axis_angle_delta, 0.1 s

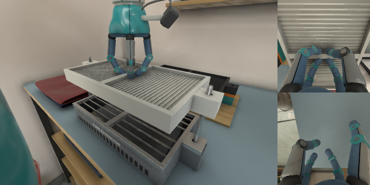R 398 -115 229, 0 0 -100, 80 -61 0, 20, tips 0 -20 123, 75 0 122, 0 14 124, -32 0 123. L 320 288 158, 0 1 -100, -62 -79 -1, 17, tips 0 16 121, 16 0 122, 0 -15 122, -15 0 122. Base. Head 47 27. Camera 139 67 249, 61 65 -45, 73 -68 0

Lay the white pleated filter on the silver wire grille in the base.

right position: 0.0 0.0 0.0; gripper: 2.1; thumb: 0.0 0.0 0.0; index: 0.0 0.0 0.0; middle: 0.0 0.0 0.0; ring: 0.0 0.0 0.0
left position: 0.0 0.0 -0.5; rotation: 0.13 0.15 0.98 0.1; gripper: 0.2; thumb: 0.0 -1.4 -0.8; index: -2.4 0.1 -1.5; middle: 0.2 2.4 -1.5; ring: 2.3 0.1 -1.4
base: 0.0 0.0 0.0
head: -0.2 0.0
